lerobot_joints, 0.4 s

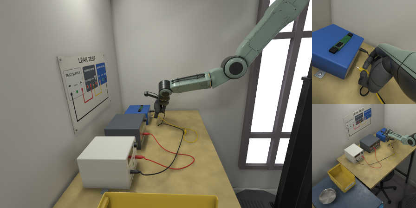R joints 3 29 50 -39 -68 102, 717 -151 41, 24 0 -97, 2 -100 0, 0, tips 22 42 129, 25 66 131, 8 54 75, -13 52 67. Torso joints 828. Camera 567 820 457, 14 -94 -32, -99 -13 -5
{"j1.pos": 3.0, "j2.pos": 29.4, "j3.pos": 50.1, "j4.pos": -39.3, "j5.pos": -68.1, "j6.pos": 102.1, "grip.pos": 0, "thumb_x.pos": 22.4, "thumb_y.pos": 42.3, "thumb_z.pos": 128.9, "index_x.pos": 24.6, "index_y.pos": 66.4, "index_z.pos": 131.3, "middle_x.pos": 8.3, "middle_y.pos": 54.1, "middle_z.pos": 74.9, "ring_x.pos": -13.4, "ring_y.pos": 51.8, "ring_z.pos": 67.2, "t1.pos": 828.2}

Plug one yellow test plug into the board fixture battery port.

{"j1.pos": 2.9, "j2.pos": 34.1, "j3.pos": 42.3, "j4.pos": -39.6, "j5.pos": -66.9, "j6.pos": 103.3, "grip.pos": 0, "thumb_x.pos": 24.4, "thumb_y.pos": 51.4, "thumb_z.pos": 124.9, "index_x.pos": 25.6, "index_y.pos": 58.4, "index_z.pos": 126.3, "middle_x.pos": 8.3, "middle_y.pos": 54.3, "middle_z.pos": 75.5, "ring_x.pos": -13.4, "ring_y.pos": 51.0, "ring_z.pos": 67.6, "t1.pos": 828.2}
